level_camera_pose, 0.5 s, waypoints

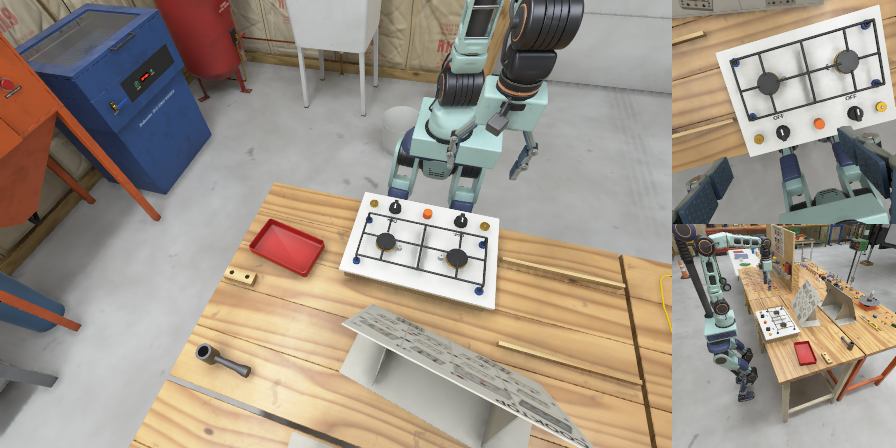R 272 511 479, 0 100 0, -95 0 31, 112. Base. Camera 1717, -5 82 56, 100 6 0
R568628370500600500405500531112 B500500500

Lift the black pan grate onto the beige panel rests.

R556654368500600500405500531036
